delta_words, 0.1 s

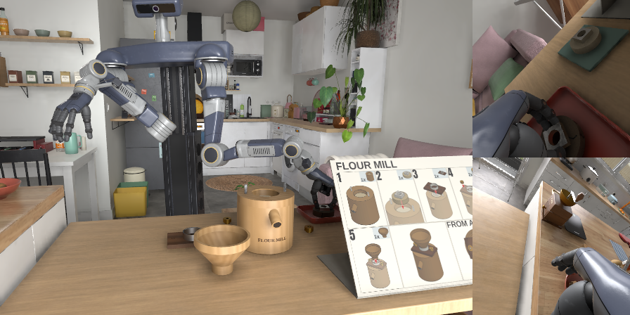R -483 106 987, -1 100 -4, -18 -4 -98, 96, tips 15 -12 123, 21 106 124, 4 106 125, -13 107 122, -28 104 102. L 314 362 1109, 1 100 1, -100 1 1, 30, tips 15 -24 124, 24 -68 126, 6 -68 125, -10 -43 56, -22 -42 51. Base. Camera 401, 0 17 99, 100 0 0

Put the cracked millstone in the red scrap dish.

R right 0 tipaway 0 L up 1 tipaway 0 open 2t500502500i500497500m500498500r500500500l501501500 B500500500
